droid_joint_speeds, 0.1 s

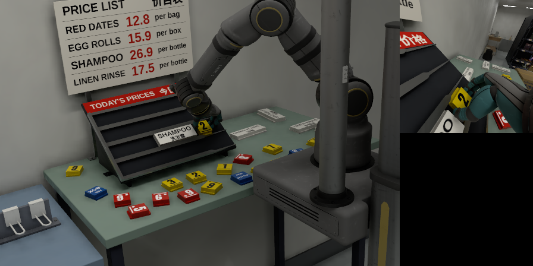R joints -70 32 -35 112 139 -51 -9, 466 137 89, 57 0 -82, 0 -100 0, 35, tips 13 14 104, 18 62 105, 4 62 105. Torso joints 512. Base. Camera -725 858 574, 81 -48 -34, -53 -85 -7

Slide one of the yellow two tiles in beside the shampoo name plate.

[0.00, 0.00, 0.00, 0.00, 0.00, 0.00, 0.00, 0.75, 0.000, 0.000, 0.000, 0.000, 0.000, 0.000, 0.000, 0.000, 0.000, 0.000, 0.000, 0.000, 0.00]
